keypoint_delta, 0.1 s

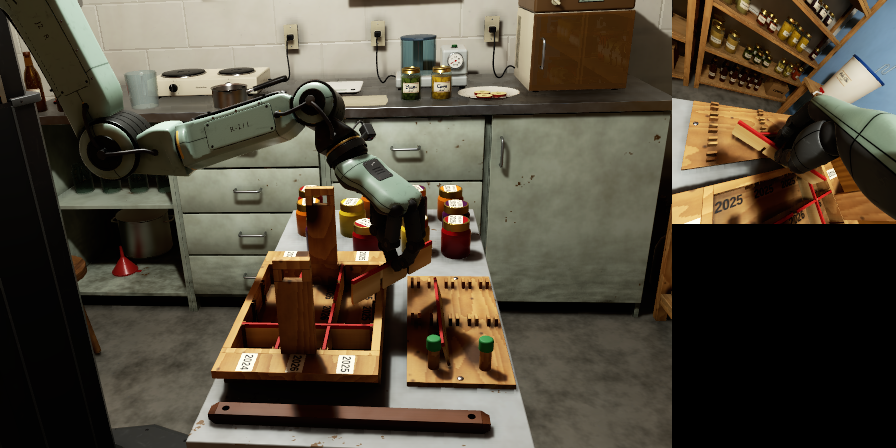R 75 421 875, 3 100 -6, 73 -7 -68, 0, tips 19 48 148, 31 65 150, 8 65 149, -13 52 67. Base. Camera 531, -2 38 92, 100 5 0

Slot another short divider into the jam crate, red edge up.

R482499497494500503495500492t503523491i497488495m499489495r500500500 B500500500
